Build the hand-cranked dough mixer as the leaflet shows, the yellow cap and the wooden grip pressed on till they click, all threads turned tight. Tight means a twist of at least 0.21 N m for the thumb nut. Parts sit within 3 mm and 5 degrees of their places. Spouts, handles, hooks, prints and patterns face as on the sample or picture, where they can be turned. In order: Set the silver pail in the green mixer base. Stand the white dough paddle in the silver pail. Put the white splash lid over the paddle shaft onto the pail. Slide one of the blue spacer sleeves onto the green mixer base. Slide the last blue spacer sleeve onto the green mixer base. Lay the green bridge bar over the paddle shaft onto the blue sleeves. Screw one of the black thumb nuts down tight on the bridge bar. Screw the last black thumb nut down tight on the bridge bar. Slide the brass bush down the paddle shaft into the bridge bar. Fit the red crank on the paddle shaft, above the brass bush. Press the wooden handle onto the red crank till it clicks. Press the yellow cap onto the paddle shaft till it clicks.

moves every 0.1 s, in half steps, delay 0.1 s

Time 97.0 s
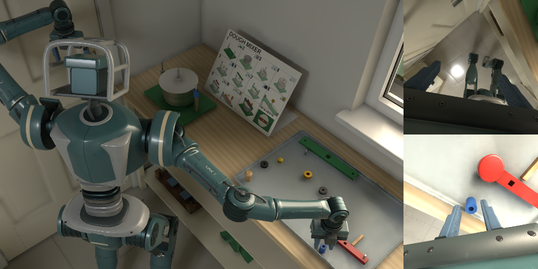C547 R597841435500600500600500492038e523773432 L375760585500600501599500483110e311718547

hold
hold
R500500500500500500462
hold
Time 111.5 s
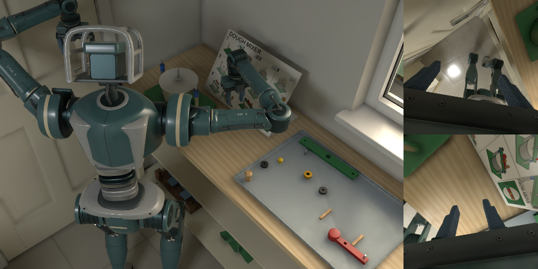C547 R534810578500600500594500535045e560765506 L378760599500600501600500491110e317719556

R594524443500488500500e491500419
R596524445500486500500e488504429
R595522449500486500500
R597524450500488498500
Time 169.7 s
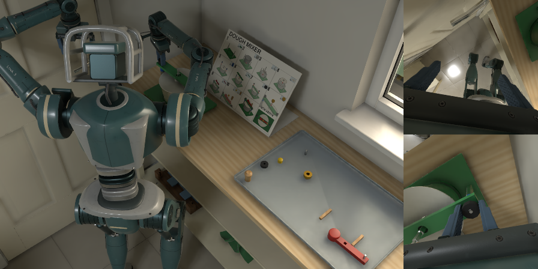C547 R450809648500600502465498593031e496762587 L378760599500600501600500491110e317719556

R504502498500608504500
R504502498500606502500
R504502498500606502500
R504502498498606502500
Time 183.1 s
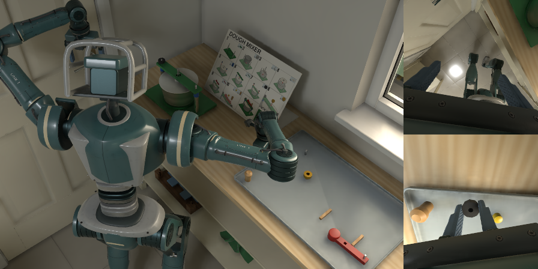C547 R553837531500600500551500586029e556760458 L388760585500600501599500483110e324718547

R442454569498442500500
R436456574500438500500
R436456574502438500500
R436456574500438500500
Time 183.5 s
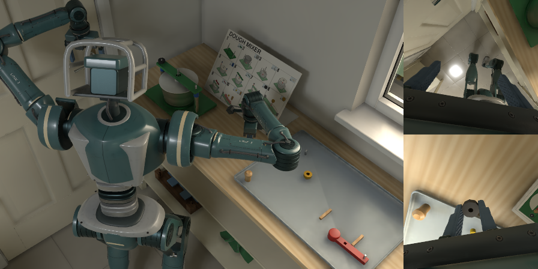C547 R539826548501600500505500600029e562765476 L388760585500600501599500483110e324718547

R436456574500438500500
R438456574500440502500
R438456574500440502500e496502603
R438454574500438500500e488494606
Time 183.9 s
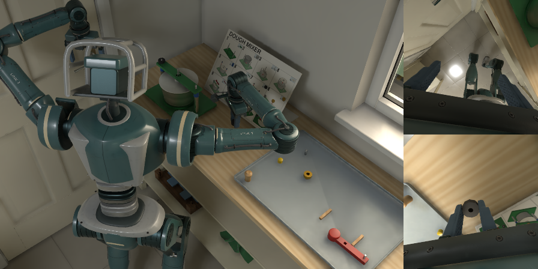C547 R525816563500600500460500592029e563768498 L389760585500600501599500483110e324718547

R436454574500438500500
R436456574500438500500
R438456574502440500500
R438456572502440500500
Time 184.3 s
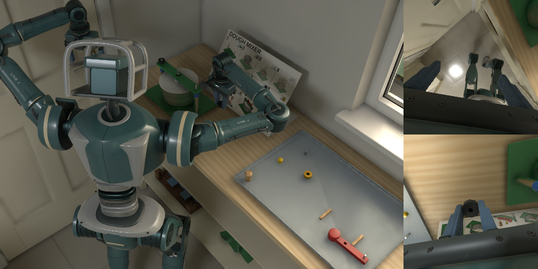C547 R511806579500600500423500564029e557766521 L388760585500600501599500483110e324719547

R436454574500438500500
R440458571500440500500
R442460569502442500500e446466573
R447464563502448500500e450456556
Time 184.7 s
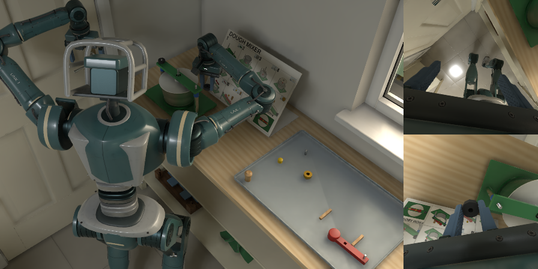C547 R498797594500600500403500524029e545761539 L388760585500600501599500483110e324718547

R454472554502454500500e453468548
R468490538500466500500e464486534
R479502525500478500500e478500521
R489506513e489500509
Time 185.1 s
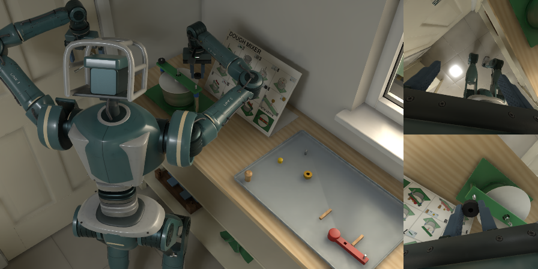C547 R490794603500600500400500498029e537757547 L388760585500600501599500483110e324719547

R496502504502496502500e498500502
hold
R502500498500500500500
R502502500
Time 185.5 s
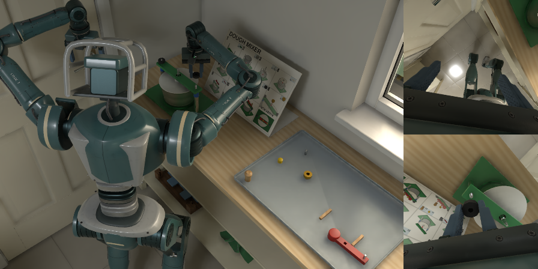C547 R490794603500600501400500496029e537757547 L389760585500600501599500483110e324718547

R500504500
R500510500
R500512500
R500512500
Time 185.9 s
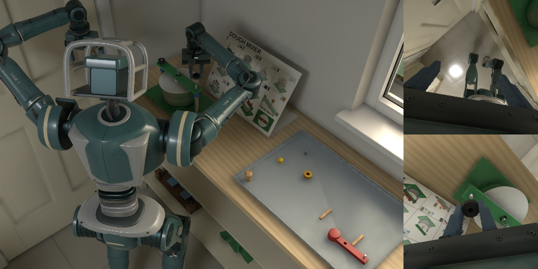C547 R490795603500600500400500496029e537758547 L388760585500600501599500483110e324719547

R500510500
R500512500
R500512500
R500512500498500500500
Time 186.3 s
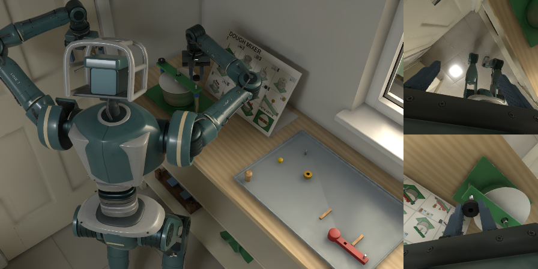C547 R490798603500600500400500496029e537759547 L388760585500600501599500483110e324719547

R498512500
R498512500
R500510500
R500510500
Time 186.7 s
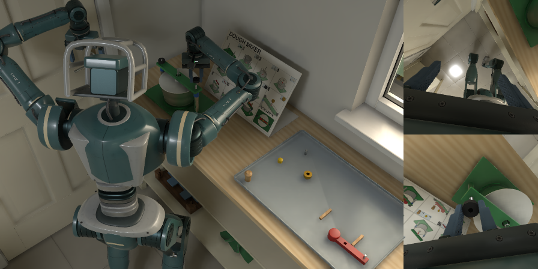C547 R490800603500600499400500496029e537760547 L388760585501600501599500483110e324719547

R500512500
R500512500
R500510500
R498510500
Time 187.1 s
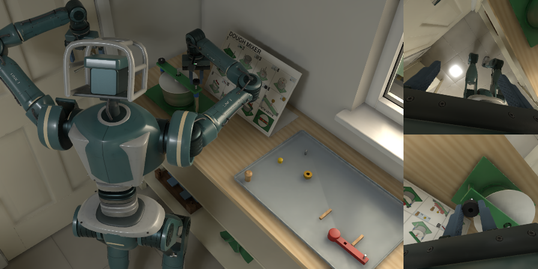C547 R490803603500600499400500496029e537761547 L388760585500600501599500483110e324719547

R500512500
R500512500
R500512500
R500514500
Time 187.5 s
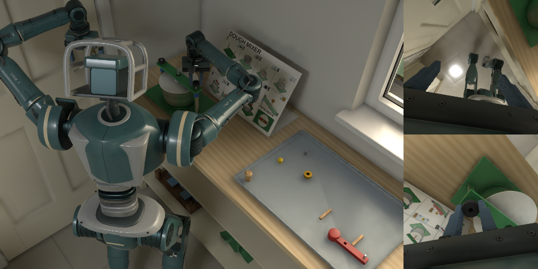C547 R489805603500600500400500496029e537762547 L388760585501600501599500483110e324719547

R502514500
R502510500
R502512500
R502514500
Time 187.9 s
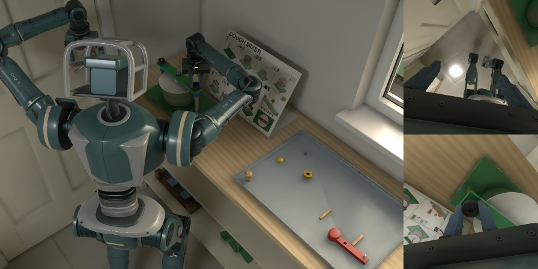C547 R489808604500600500400500496029e538764547 L388760585501600501599500483110e324719547

R500500500
R502500500
hold
hold
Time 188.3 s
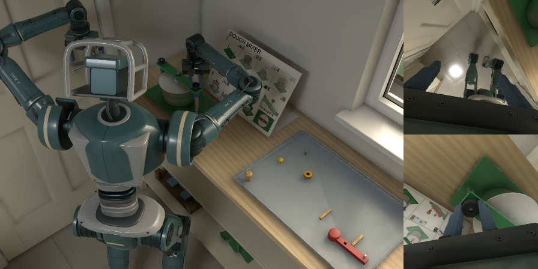C547 R489808604500600500400500496029e538764547 L388760585501600501599500483110e324719547

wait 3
R502502500500520500500
R502502500500552500500
R502504500498576500500
R502504500498588500500
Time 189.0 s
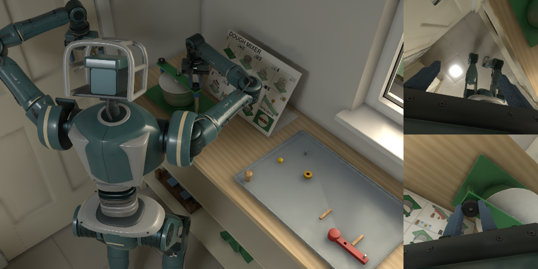C547 R489808604500600500402500520029e538764547 L388760585501600501599500483110e324719547

R502506500498594500500
R502506500498596500500
R502504500498598500500
R502504500498596500500
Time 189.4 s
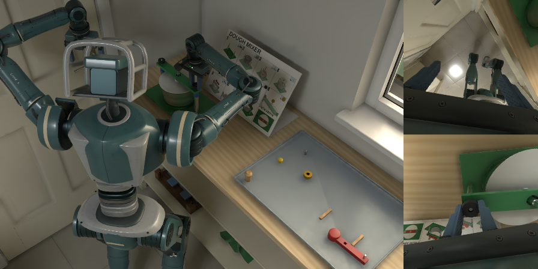C547 R489808604500600500437500578029e537764547 L388760585501600501599500483110e324719547

R502504500498596500500
R502504500498596500500
R502504500500596502500
R502506500500596502500
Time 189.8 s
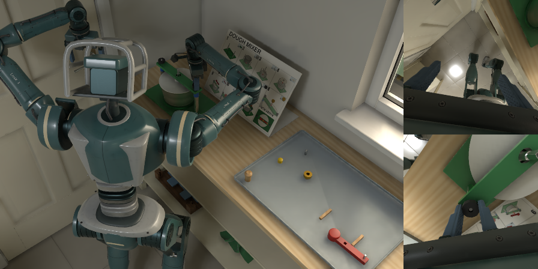C547 R489808604500600500493500600029e537764547 L388760585501600501599500483110e324719547

R502504500498596500500
R502504500498596500500
R502504500500596500500
R502504500500594500500
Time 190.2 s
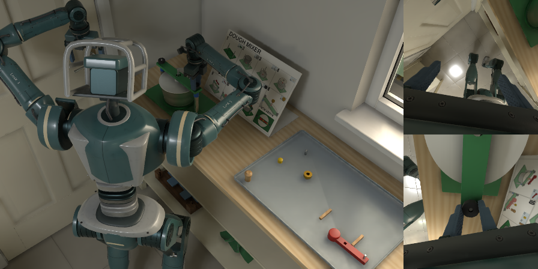C547 R489808604500600500566500575029e538764547 L388760585501600501599500483110e324719547

R502504500498596502500
R502504500500596502500
R502504500500596500500
R502504500498596500500
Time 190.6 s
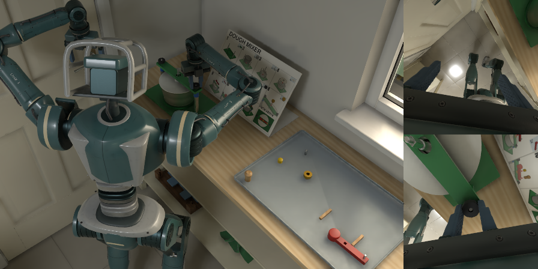C547 R489808604500600500597500524029e538764547 L388760585501600501599500483110e324719547

R502504500498594502500
R502504500500594502500
R502504500500596500500
R502506500498596500500
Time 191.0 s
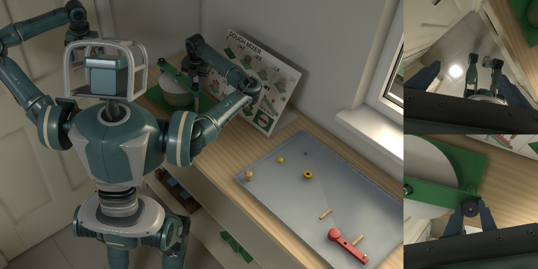C547 R489808604500600500586500449029e538765547 L388760585501600501599500483110e324719547

R502504500500596502500
R502504500500598502500
R502506500500596502500
R502506500500596502500
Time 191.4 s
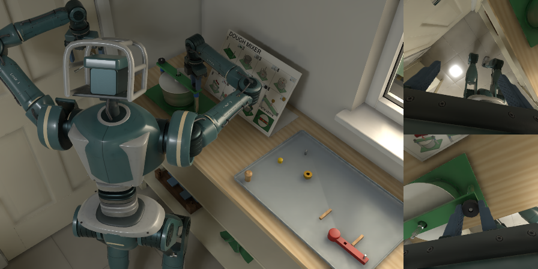C547 R489808604500600500533500406029e538765547 L388760585501600501599500483110e324719547

R502504500500594502500
R502504500500588500500
R502504500500574500500
R502504500500542502500
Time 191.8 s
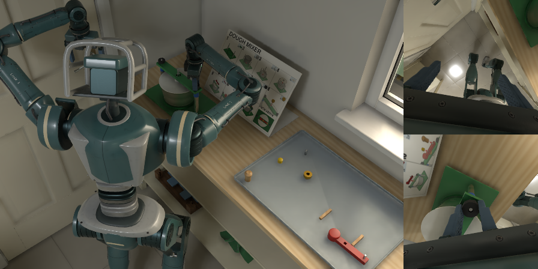C547 R489808604500600500475500403029e537765547 L388760585501600501599500483110e324719547

R502504500500514500500
hold
hold
R500500500
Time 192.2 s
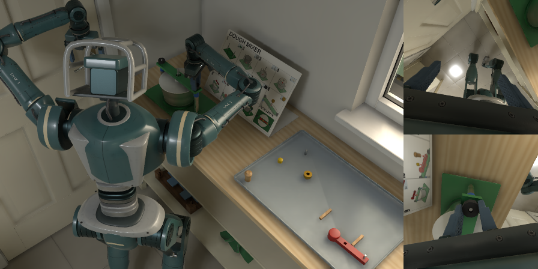C547 R489808604500600500458500409029e537765547 L388760585500600501599500483110e324719547

hold
hold
hold
R500500500500500500510
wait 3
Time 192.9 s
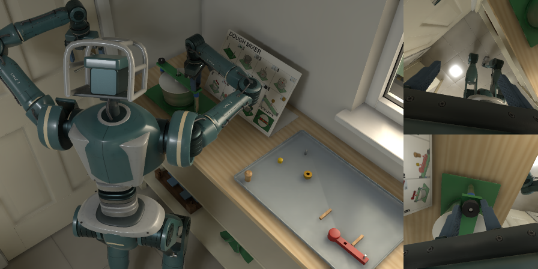C547 R489808604500600500458500409039e537765547 L388760585500600501599500483110e324719547

R500500500500494500500
R502502500500468500500
R502504500500438500500
R500504500500414500500
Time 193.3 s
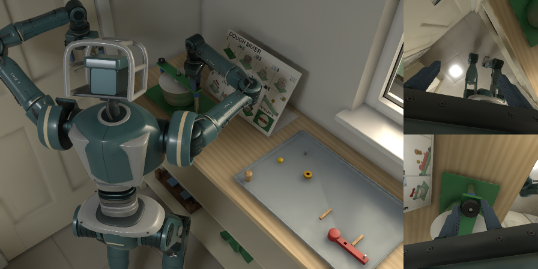C547 R490808603500600500473500404039e538766547 L388760585500600501599500483110e324719547

R500500500500400500500
R500500500500396500500
R500500500500394498500
R500500500500394498500
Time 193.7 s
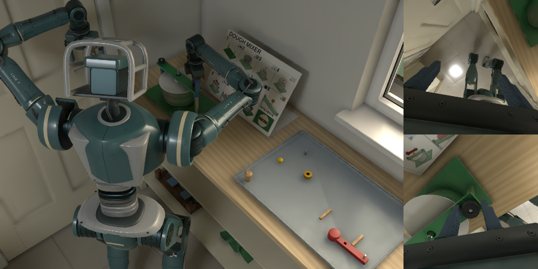C547 R490809603500600500544500410039e537766547 L388760585500600501599500483110e324719547

R500500500500394500500
R500500500500396500500
R500500500500396500500
R500500500500396498500
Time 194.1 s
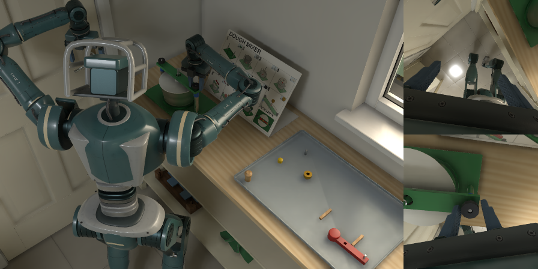C547 R490808603501600500594499467039e537766547 L388760585500600501599500483110e324719547

R500500500500394498500
R500500500500394500500
R500500500498396500500
R500500500498394500500
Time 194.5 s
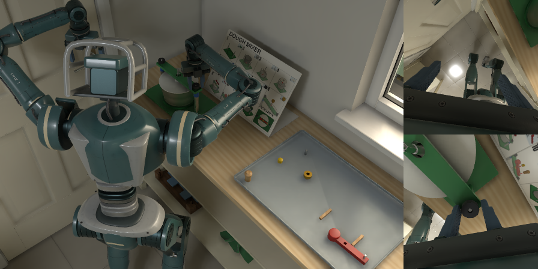C547 R490808603501600500590499543039e537766547 L388760585500600501599500483110e324719547

R500500500500396500500
R500500500500394500500
R500500500500394500500
R500500500500394500500
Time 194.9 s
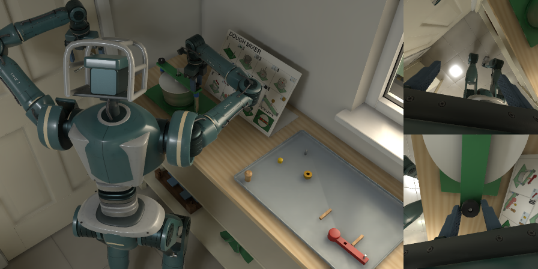C547 R490808603501600500534500594039e538766547 L388760585500600501599500483110e324719547

R500500500500396500500
R500500500500396498500
R500500500500394498500
R500500500500394500500
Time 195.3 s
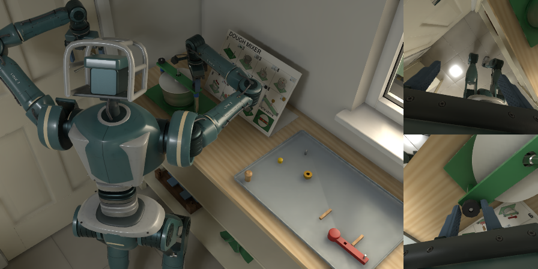C547 R490808603501600501458500591039e538766547 L388760585500600501599500483110e324719547

R500500500500394500500
R500500500500394500500e500494502
R500500500500394498500
R500500500500394498500
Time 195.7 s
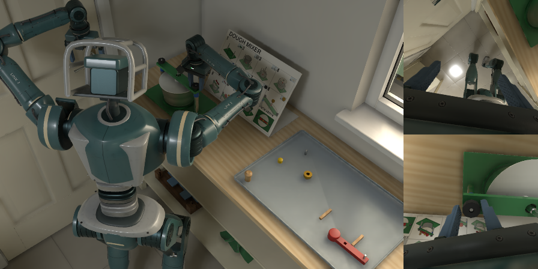C547 R490808603500600501406500535039e538766547 L388760585500600501599500483110e324718547

R500500500498396500500
R500500500498406500500
R500500500500422500500
R500500500500452500500
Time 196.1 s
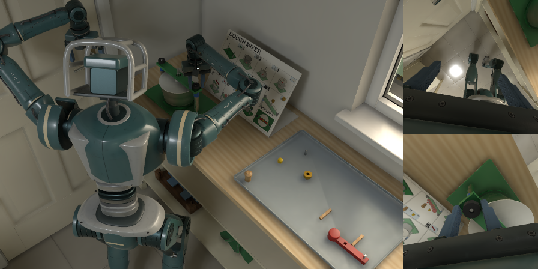C547 R490808603500600500407500464039e538766547 L388760585500600501599500483110e324718547

hold
hold
R500500500500500500461
hold
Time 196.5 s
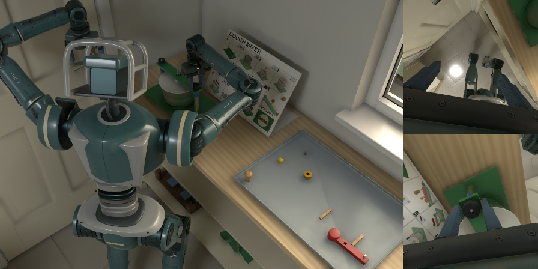C547 R490808603500600500412499452039e538766547 L388760585500600501599500483110e324718547

hold
hold
R502500502502506500500
R502500502502534498500
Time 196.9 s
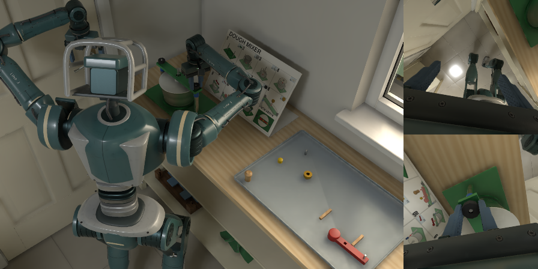C547 R489808603499600500413499452030e538766547 L388760585501600501599500483110e324718547

R502500502500564498500
R502500502500588500500
R502500502502602500500
R502500502502608500500
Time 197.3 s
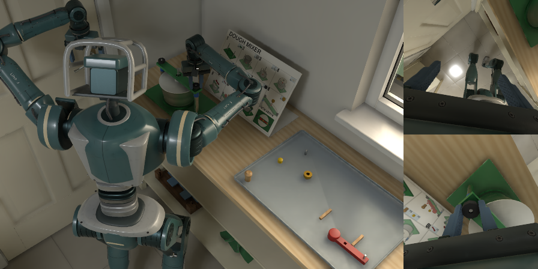C547 R489808603500600500400500499030e538766547 L388760585501600501599500483110e324718547

R502500502500608500500e502494500
R502500502500608500500
R502500502502608500500
R504500502502606500500
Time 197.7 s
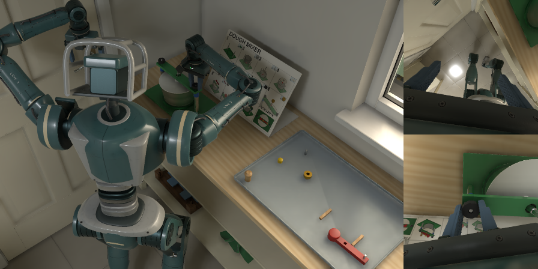C547 R489808603500600500428500570030e538766547 L388760585501600501599500483110e324718547

R504500502500606500500
R504500502500608500500
R502500500502608500500
R502500500502606500500
